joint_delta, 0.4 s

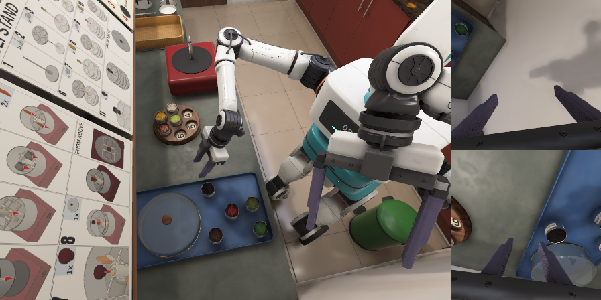R joints 102 50 -105 114 -110 76 -101, 521 -235 95, 41 -9 -91, 20 98 0, 57. L joints 161 12 -119 81 -63 111 -111, 427 190 487, 37 54 -76, -47 81 35, 128. Torso joints 327. Base. Camera 649 134 884, -27 -42 -86, -86 52 2

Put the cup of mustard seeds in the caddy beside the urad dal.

R488381503457502503566500 B500500500
